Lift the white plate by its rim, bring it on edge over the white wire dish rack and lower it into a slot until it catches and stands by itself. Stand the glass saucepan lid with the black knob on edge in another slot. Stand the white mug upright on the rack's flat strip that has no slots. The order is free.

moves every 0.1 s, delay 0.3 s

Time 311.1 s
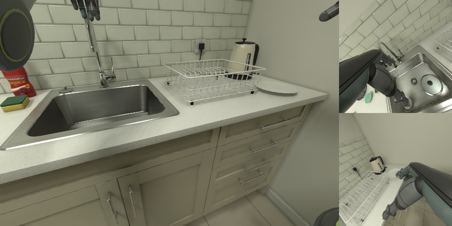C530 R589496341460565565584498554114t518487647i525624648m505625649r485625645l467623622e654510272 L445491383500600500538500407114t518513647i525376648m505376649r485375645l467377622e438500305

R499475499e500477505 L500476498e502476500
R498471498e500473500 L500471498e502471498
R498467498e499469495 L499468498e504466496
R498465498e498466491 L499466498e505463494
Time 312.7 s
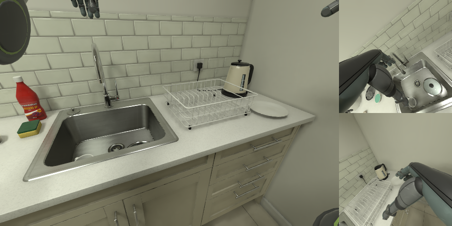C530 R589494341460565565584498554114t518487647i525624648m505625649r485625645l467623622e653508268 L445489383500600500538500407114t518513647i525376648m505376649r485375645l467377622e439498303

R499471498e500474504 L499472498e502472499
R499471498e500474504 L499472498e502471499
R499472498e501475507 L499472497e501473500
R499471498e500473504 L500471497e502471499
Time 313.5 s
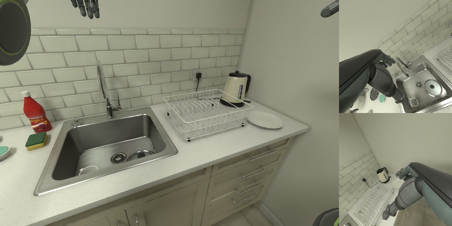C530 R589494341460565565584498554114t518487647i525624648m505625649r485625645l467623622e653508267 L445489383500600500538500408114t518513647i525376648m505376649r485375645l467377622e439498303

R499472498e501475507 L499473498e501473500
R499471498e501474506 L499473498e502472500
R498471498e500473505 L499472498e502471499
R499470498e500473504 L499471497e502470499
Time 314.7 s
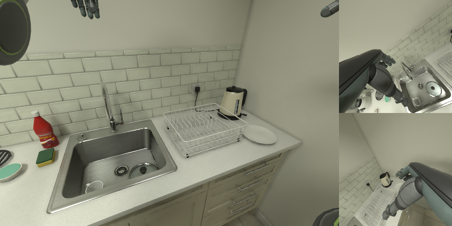C530 R588494341460565565584498554114t518487647i525624648m505625649r485625645l467623622e653508267 L445489383500600500538500407114t518513647i525376648m505376649r485375645l467377622e438498303

R499471499e501474506 L499473498e502472499
R499472498e501475508 L499473497e502473500
R498474498e502478513 L499475497e500477503
R498478498e504482522 L499478497e498482506
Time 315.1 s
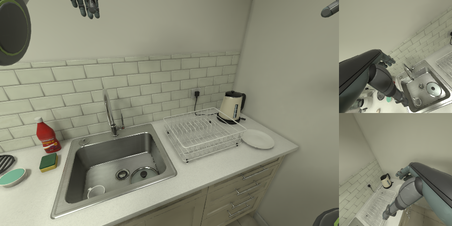C530 R589494341460565565584498554114t518487647i525624648m505625649r485625645l467623622e653508267 L445489383500600500538500408114t518513647i525376648m505376649r485375645l467377622e438498303

R498482498e503486520 L499483498e499486505
R499486499e502490515 L499488498e500488502
R499491499e500494507 L499492498e502491500
Re500497504
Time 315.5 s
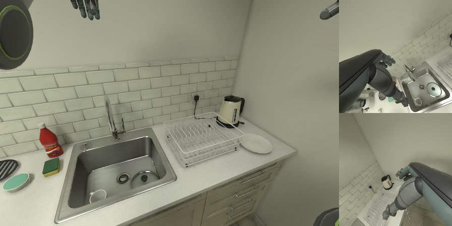C530 R588496341460565565584498554114t518487647i525624648m505625649r485625645l467623622e654510271 L445491383500600500538500408114t518513647i525376648m505376649r485375645l467377622e437501305

hold
hold
hold
hold
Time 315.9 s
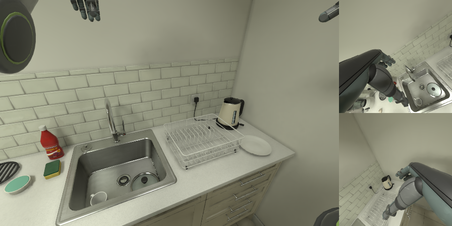C530 R588496341460565565584498554114t518487647i525624648m505625649r485625645l467623622e654511272 L445491383500600500538500408114t518513647i525376648m505376649r485375645l467377622e437501305

hold
hold
Ri501500500m501500500r500482501l501495503
Ri502500500m502500500r500449490l502468507
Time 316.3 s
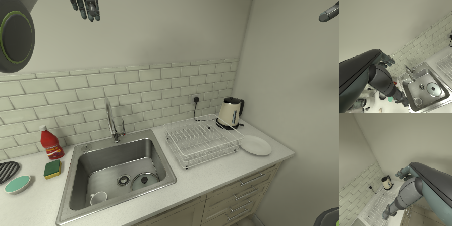C530 R588496341460565565584498554114t518487647i525624648m505625649r485625645l467623622e654511272 L445491383500600500538500408114t518513647i525376648m505376649r485375645l467377622e437501305

Ri503500500m502500500r502428456l508432489
Rm502500500r503446438l508432455
Rr502479449l504462445
Rl501494465
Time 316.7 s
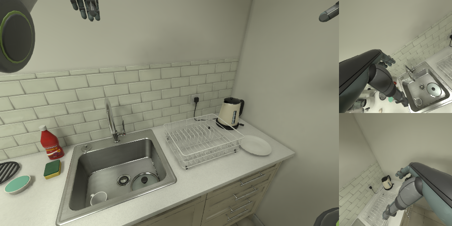C530 R588496341460565565584498554114t518487647i527624649m506625649r486569630l471584628e654511272 L445491383500600500538500408114t518513647i525376648m505376649r485375645l467377622e437501305

Rl500503488
Rt500501500i500497501m500499500l501501495
R496500501500498499500t500504501i500493501m500496500r500500499
R492503505499495498500t500506501m500495500
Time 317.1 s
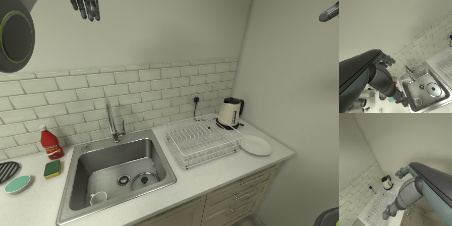C530 R589496341460565565584498554114t518487647i528624648m508625649r488548579l474547574e654511272 L445491383500600500538500408114t518513647i525376648m505376649r485375645l467377622e437501305

R483507514499489496500t500507501i500496500m500495500
R475512522498484495500i500498499m500495500
R467516529497480494500t500502500i500500499m500499500
R461520533497477492500t500510501i500495500m500495500r500500498l500500498e492521566
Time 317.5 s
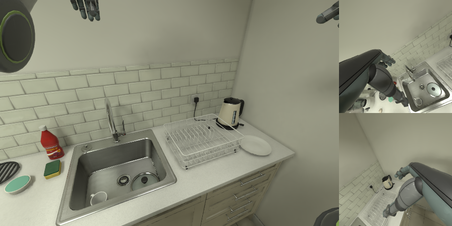C530 R587497343458566562581497558107t518494648i528617650m508620649r488548579l475547571e654512276 L445491383500600500538500408114t518513647i525376648m505376649r485375645l467377622e437501305

R458522532497475492500t500501500i500500501m500498500r501500500l500500499e493514546
R456523530498475492500r500500501l500500501e492518548
R456525528499475492500i500502500l500500501e488524553
R454528526499474492500e482534569
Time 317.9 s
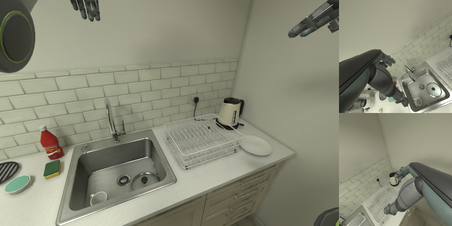C530 R575504353450572548564493577096t518501649i528613649m508615649r488548577l475547570e652518294 L445491383500600500538500407114t518513647i525376648m505376649r485375645l467377622e437501305

R451532526500474492500e477540572
R449536527500474492500t500499500
R449539524501474492500
R449542521501473492500
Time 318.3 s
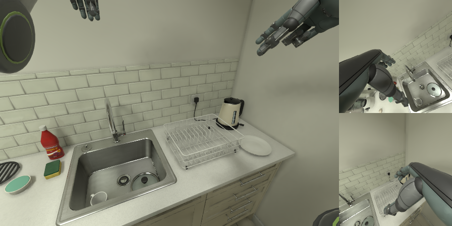C530 R560514362445578531538490592100t518497648i528615649m508615649r488548579l474547571e647527314 L445491383500600500538500408114t518513647i525376648m505376649r485375645l467377622e437501305

R450545516502473493500
R450548514503473493500
R450552511503473493500
R449555509504473493500
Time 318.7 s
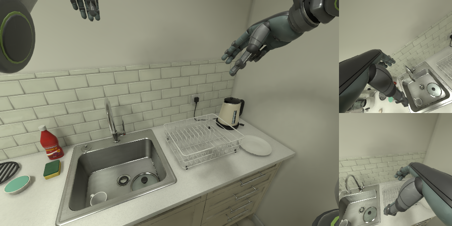C530 R544528368446583515507487599101t518496648i528615649m508615649r488548579l474547571e637542333 L445491382500600500538500408114t518513647i525376648m505376649r485375645l467377622e437501304

R449558507504474493500 L499500498
R449560504505474494500
R449561502506474494500
R449562499506474494500
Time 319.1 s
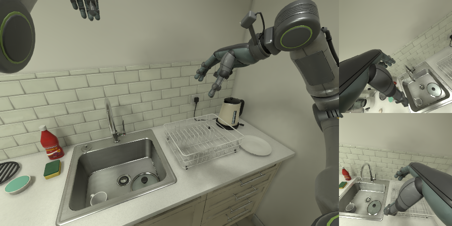C530 R528546372450587502476484596101t518496648i528615649m508615649r488548579l474547571e623562348 L445491382500600500538500408114t518513647i525376648m505376649r485375645l467377622e437501305

R449563498507474494500
R449563498507474495500
R448563498507473495500
R447562498507473495500
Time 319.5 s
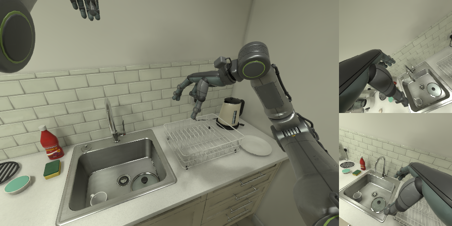C530 R511567372458590493447481583101t518496648i528615649m508615649r488548579l474547571e604588355 L445491382500600500538500408114t518513647i525376648m505376649r485375645l467377622e438501304

R445560497508474496500
R443559497508474497500
R442557497509474497500
R440555497509473497500
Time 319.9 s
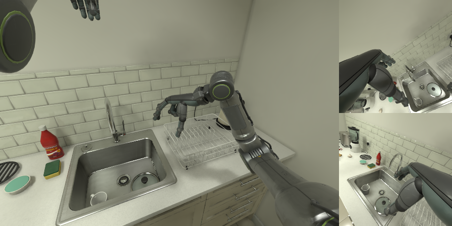C530 R495588372465593488424479561101t518496648i528615649m508615649r488548579l474547571e579614352 L445491382500600500538500408114t518513647i525376648m505376649r485375645l467377622e438501304

R439554496509473498500
R437553496509474499500
R436552494509474499500
R435550493510474500500
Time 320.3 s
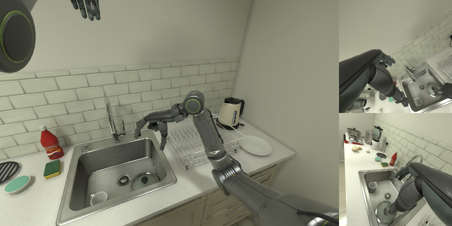C530 R476607371472595487408478533101t518496648i528615649m508615649r488548579l474547571e554630343 L445491382500600500538500408114t518513647i525376648m505376649r485375645l467377622e438501304

R435549491510474500500
R434548489510475500500
R435549487511475500500
R436549486511475499500
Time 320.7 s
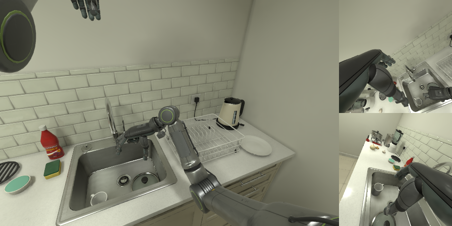C530 R455625369477597489403477502101t518496648i528615649m508615649r488548579l474547571e533636332 L446491382500600500538500408114t518513647i525376648m505376649r485375645l467377622e439501304

R439550485512475498500
R442550484512476498500
R447550485513476497500
R454550486513477495500
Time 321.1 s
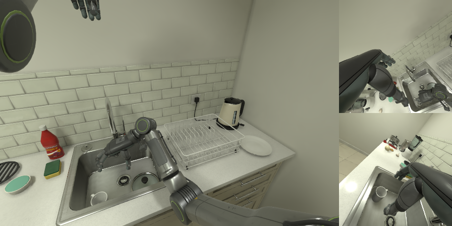C530 R434642365481598493407479471101t518496648i528615649m508615649r488548579l474547571e515634324 L446491382500600500538500408114t518513647i525376648m505376649r485375645l467377622e439501304

R463550490513479494500
R471550493513482494500
R481548497511486495500
R489544500508490497500
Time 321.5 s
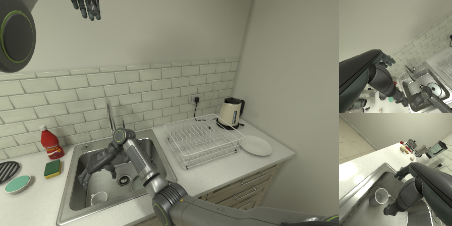C530 R418659361486599502417490445101t518496648i528615649m508615649r488548579l474547571e501628320 L446491382500600500538500408114t518513647i525376648m505376649r485375645l467377622e439501304

R495536501505494498500
R499528502
R501517502
hold
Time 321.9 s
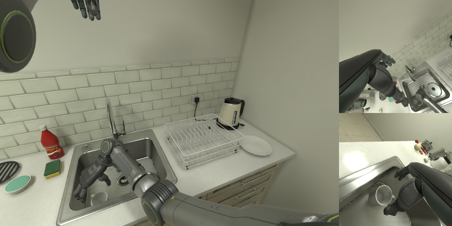C530 R413675360491599509426499433101t518496648i528615649m508615649r488548579l474547571e496623320 L446491382500600500538500408114t518513647i525376648m505376649r485375645l467377622e439501305

hold
hold
hold
R501499499
